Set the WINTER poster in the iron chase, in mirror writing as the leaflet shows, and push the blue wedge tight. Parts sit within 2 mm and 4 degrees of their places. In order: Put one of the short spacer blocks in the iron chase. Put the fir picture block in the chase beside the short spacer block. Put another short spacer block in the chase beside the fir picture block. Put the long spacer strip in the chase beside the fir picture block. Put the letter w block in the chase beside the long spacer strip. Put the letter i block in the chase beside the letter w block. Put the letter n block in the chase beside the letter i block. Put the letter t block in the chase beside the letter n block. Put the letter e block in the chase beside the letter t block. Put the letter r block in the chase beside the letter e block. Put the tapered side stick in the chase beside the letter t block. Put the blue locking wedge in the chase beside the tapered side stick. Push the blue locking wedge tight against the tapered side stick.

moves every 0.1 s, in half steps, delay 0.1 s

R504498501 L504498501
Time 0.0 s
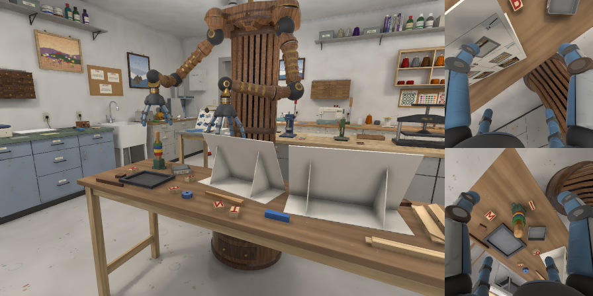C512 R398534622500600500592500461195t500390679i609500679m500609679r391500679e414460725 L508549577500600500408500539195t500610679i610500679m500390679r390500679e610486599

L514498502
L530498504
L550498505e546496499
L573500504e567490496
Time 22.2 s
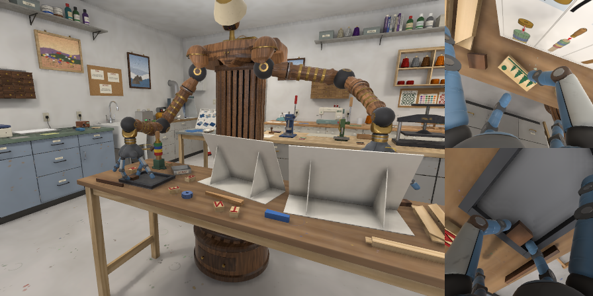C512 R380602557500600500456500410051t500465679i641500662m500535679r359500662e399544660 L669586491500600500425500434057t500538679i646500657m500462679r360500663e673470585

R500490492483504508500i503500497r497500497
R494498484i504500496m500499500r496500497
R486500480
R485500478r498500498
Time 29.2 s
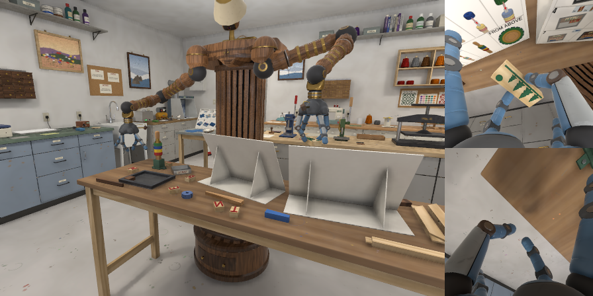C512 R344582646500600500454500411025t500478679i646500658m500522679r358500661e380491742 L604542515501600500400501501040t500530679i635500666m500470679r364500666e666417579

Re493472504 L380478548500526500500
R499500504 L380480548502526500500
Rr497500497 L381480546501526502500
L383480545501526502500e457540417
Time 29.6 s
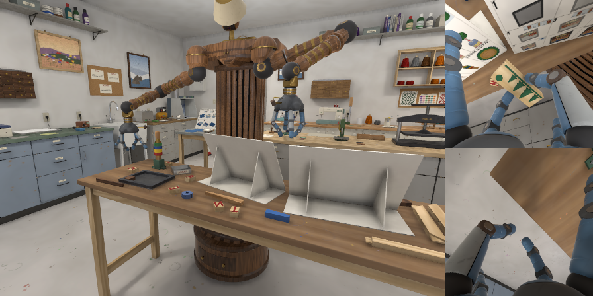C512 R343582651500600499454500411025t500478679i646500658m500522679r359500662e378483745 L581538524501600499402501517040t500530679i635500666m500470679r364500666e659415565

Rr497500497 L384480541501526502500e447542410
Rr497500497 L383480536500526502500
Rr497500497 L380480535500526502500
Rr497500497 L378480533502526500500e391510400
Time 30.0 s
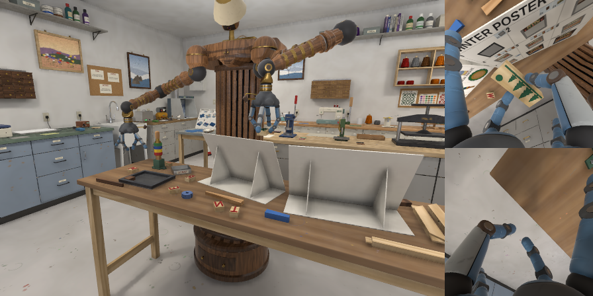C512 R343582651500600499454500411025t500478679i646500658m500522679r361500664e378483745 L552533533500600499408501539040t500530679i635500666m500470679r364500666e646421544

Rr496500496 L377480529502526500500e377502407
L376480526501526502500e370500419
Rr494500495 L376478524500526502500
L377478520500526502500
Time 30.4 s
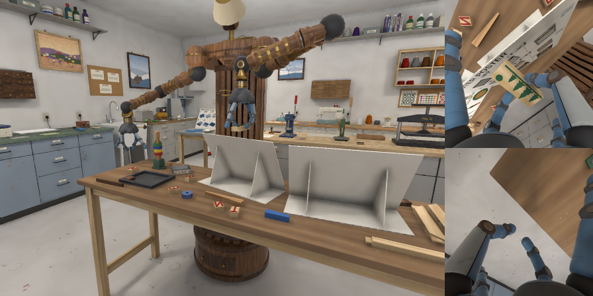C512 R342582651500600499454500411025t500478679i646500658m500522679r363500666e378483745 L527530538501600500416501555040t500530679i635500666m500470679r364500666e619421523

L376478516500526502500e368510452
R504496501r495500496 L377480514501526502500e367508464
Rr495500496 L375480512501526502500e371508473
Rr495500496 L376478510500526502500e372510482
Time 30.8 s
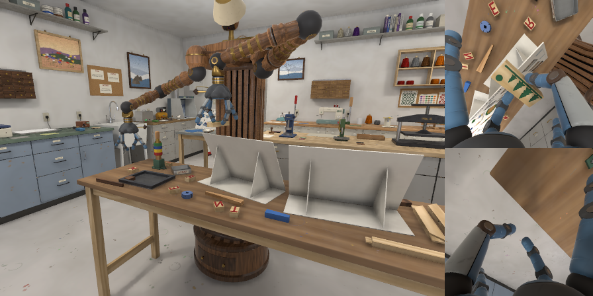C512 R342582651500600499454500411025t500478679i646500658m500522679r360500663e378483745 L495524542501600500431501572040t500530679i635500666m500470679r364500666e590423512

Rr496500496 L378478510500526502500e376510491
Rr497500497 L378480510499526504500e381514499
L376478510499526504500e383512505
L375478512500526502500e379514513
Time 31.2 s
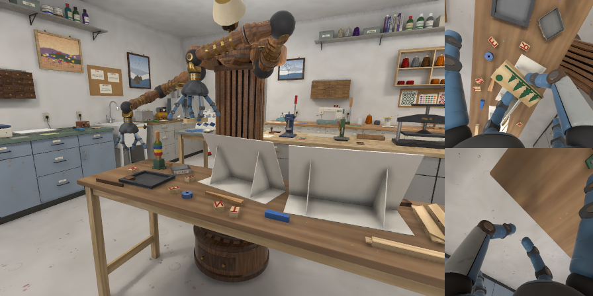C512 R342582651500600499454500411025t500478679i646500658m500522679r355500659e379482745 L467520544501600500447500585040t500530679i635500666m500470679r364500666e562425509

L377478512500526502500e382514519
L376482510499526504500e384518526
L376486510499528504500e386518533
L378500510497530503500e385528539
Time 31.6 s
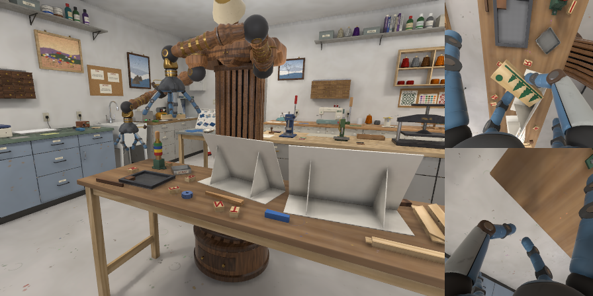C512 R342582651500600499454500411025t500478679i646500658m500522679r354500658e379482745 L438516546501600501465500594040t500530679i635500666m500470679r364500666e536428513

L380518509497532503500e388538544
L390544509499536504500e396550546
L407574507499538504500e411564543
L431598503497536503500e426572539
